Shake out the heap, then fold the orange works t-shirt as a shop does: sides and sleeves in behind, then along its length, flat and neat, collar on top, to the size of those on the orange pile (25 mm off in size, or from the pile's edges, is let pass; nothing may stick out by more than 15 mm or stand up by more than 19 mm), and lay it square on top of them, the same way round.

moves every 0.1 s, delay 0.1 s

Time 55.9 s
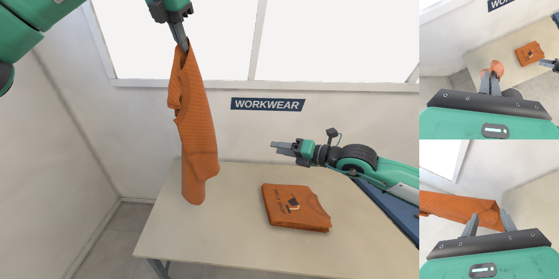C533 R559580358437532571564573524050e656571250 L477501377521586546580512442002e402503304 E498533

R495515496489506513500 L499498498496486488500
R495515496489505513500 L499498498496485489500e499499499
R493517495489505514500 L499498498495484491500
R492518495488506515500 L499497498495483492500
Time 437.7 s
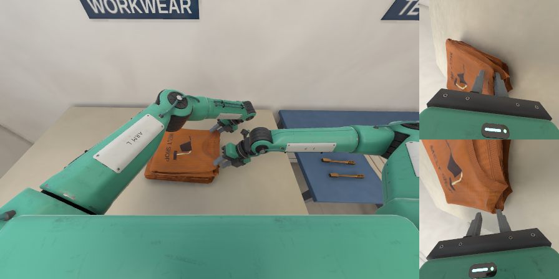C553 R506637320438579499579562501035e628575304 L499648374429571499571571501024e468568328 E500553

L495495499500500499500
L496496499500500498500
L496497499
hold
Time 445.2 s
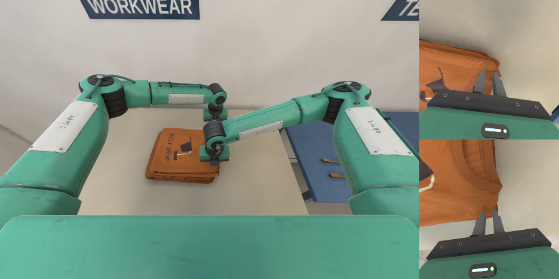C553 R501640320500600500600500501021e589562330 L502640373500600500600500501020e422560334 E500553

R485483499500500500503 L485483500500500500503
R480486499 L481486500
R479490499 L480490499
R482492500 L483491500
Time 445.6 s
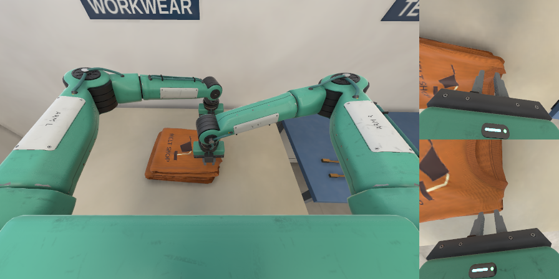C553 R495634321500600500600500501024e585558331 L496634373500600500600500501023e417555333 E500553

R487494499 L488494499
L494497499
hold
hold
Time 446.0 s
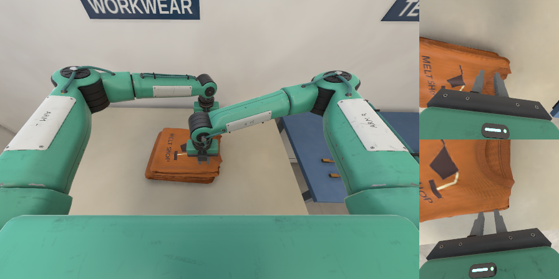C553 R490632320500600500600500501024e580557333 L492632373500600500600500501023e412554332 E500553

R500499499
hold
hold
hold
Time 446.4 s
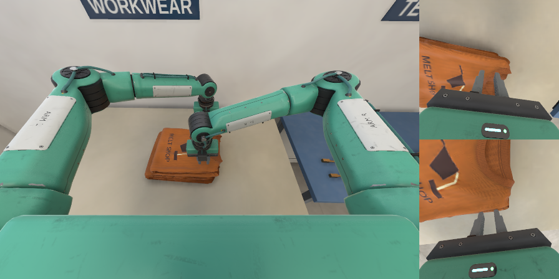C553 R490632320500600500600500501024e580557333 L492632373500600500600500501023e412554332 E500553

R501499500
hold
hold
hold
R491499500 L491499499
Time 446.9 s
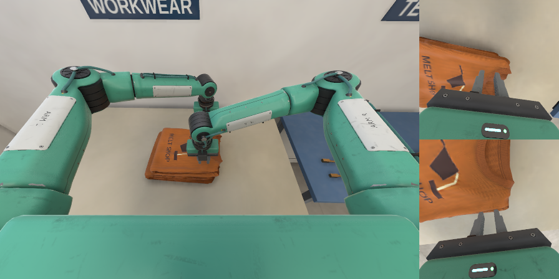C553 R490632321500600500600500501024e580557333 L492632373500600500600500501023e412554332 E500553

R480499501 L480499499
R467500502 L468499499
R460500504500500500497 L460500499500500500497e471496491
R457500504 L457500498e468497489
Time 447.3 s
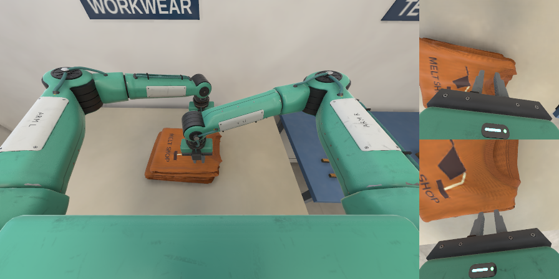C553 R483632322500600500600500501024e572558334 L485632373500600500600500501023e405554330 E500553

R458500504 L458500498e467498487
R458501504 L459501498
R458502504501500500496 L459501499500500500497
R458502504 L458502499
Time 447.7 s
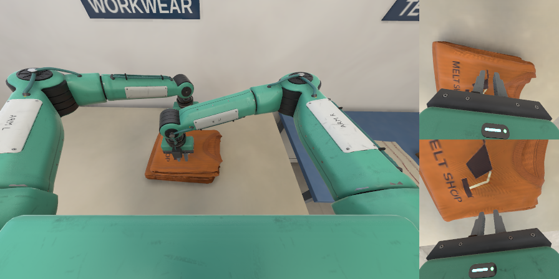C553 R466632324500600499600500501021e556559335 L467632373500600500600500501020e392552325 E500553

R458502504501500501497 L458502499500499500497
R459503503 L458503498e474500484
R460505502 L459505499
R461510501 L460510499
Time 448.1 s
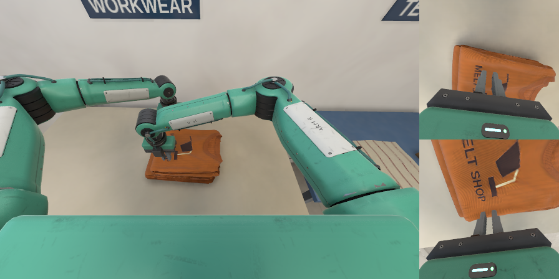C553 R448633326500600500600500501014e539561332 L450633372501600500600499502014e379553318 E500553

R464515499 L464515499
R475516499 L475516499
R488514499 L487514499500500501497
R497508500 L496509499
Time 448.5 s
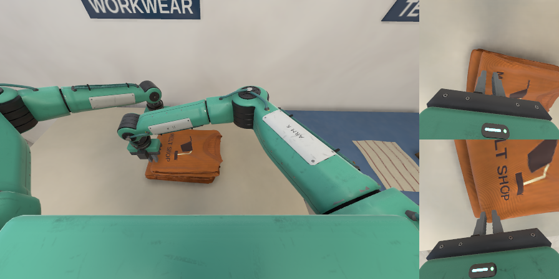C553 R434639326500600500600500501014e525566328 L436639372501600500600499502014e372555312 E500553

hold
R501500499500500500500
hold
hold
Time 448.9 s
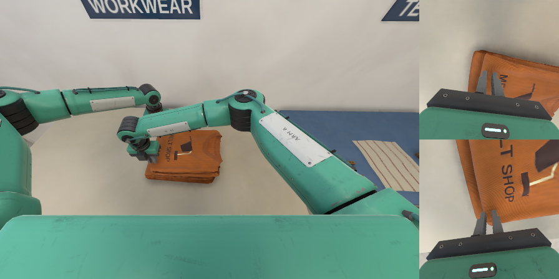C553 R432642326500600500600500501014e523567327 L434642372500600500600500502011e371557311 E500553

hold
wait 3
R502498499 L502498499
L503498499
R502499499
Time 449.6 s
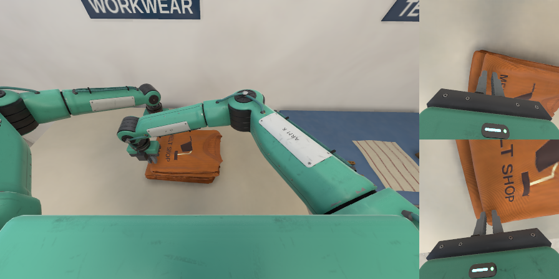C553 R433642326500600500600500501014e524567327 L434642372500600500600500502011e371557311 E500553

hold
hold
hold
R501501498 L501502499
R501504499 L501505499
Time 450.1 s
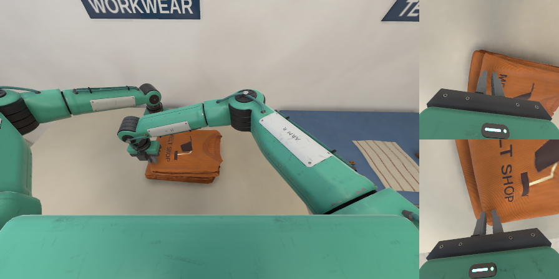C553 R433642326500600500600500501014e524567327 L434641372500600500600500502011e371557312 E500553

R501508499 L501508499e504502503
R501510499 L501510499
R501511499 L501511499
R501511499500500500497 L501512498
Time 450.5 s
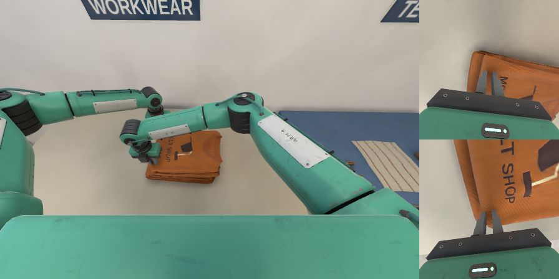C553 R433646326500600500600500501014e523570327 L434646373500600500600500502011e372558312 E500553

R501511499500500500496 L501510499
R501510499 L501510499
R501508499500500500503 L501508499
R501506499 L501505499
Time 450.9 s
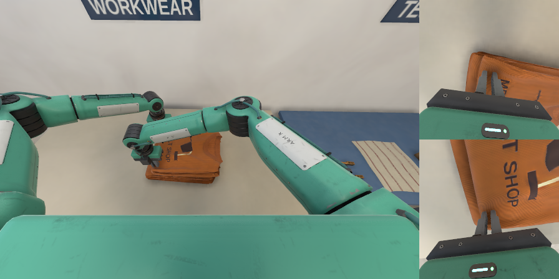C553 R433651326500600500600500501009e523572326 L434651372500600500600500502011e373561313 E500553

L500502499
L500501499
hold
hold
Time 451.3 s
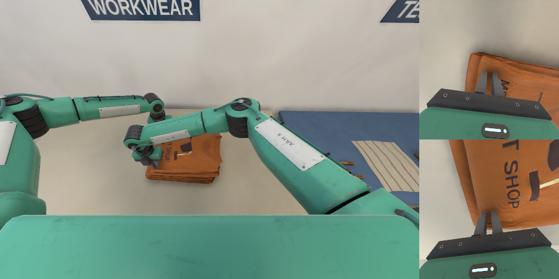C553 R433652326500600500600500501012e522573326 L434652373500600500600500502011e373562313 E500553

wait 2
R500502499 L499500499
R499502499 L498500499
R498502499 L497500499
R496502499 L496500500
R495502499 L495500500
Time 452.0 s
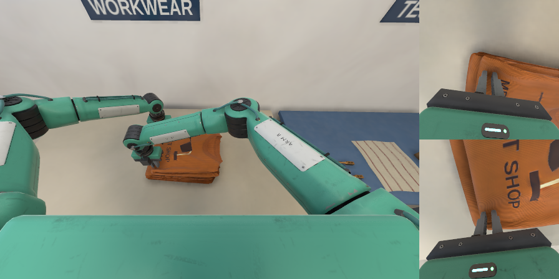C553 R432652327501600500600499501012e521573326 L433652373500600500600500502011e372562313 E500553

R495501499 L495500499
R496501498 L496500499
R497501498 L497500499
hold
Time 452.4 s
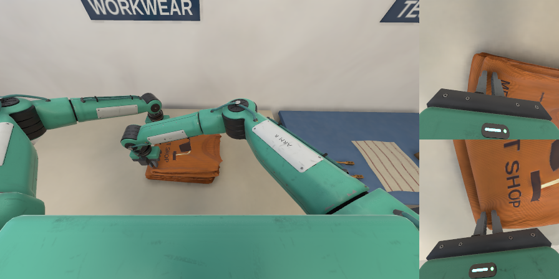C553 R430652327501600500600499501012e520573325 L432652373500600500600500502011e371562312 E500553

hold
hold
R500497499 L500496499
R500492499 L500491499
R501487499500500501500 L500485499
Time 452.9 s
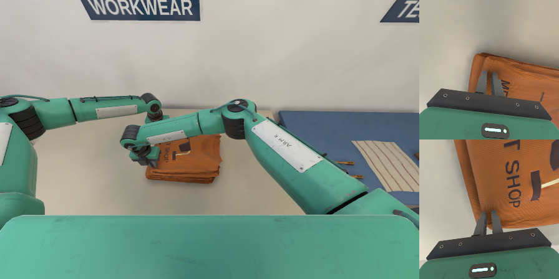C553 R430652326501600500600499501012e519573325 L431652372500600500600500502011e371562311 E500553

R502482498500500501519 L501481499500500500520
R502479497 L501479499
R502479497500500500521 L501479499501500500524
R501485496 L500484499
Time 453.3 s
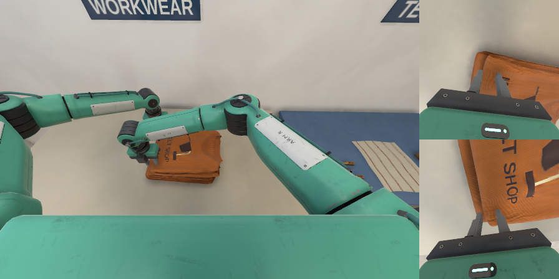C553 R430645326500600500600500501031e521569326 L431645372500600500600500502031e370559310 E500553

R501490496 L499490499
L500495499
hold
R501499499 L501499499
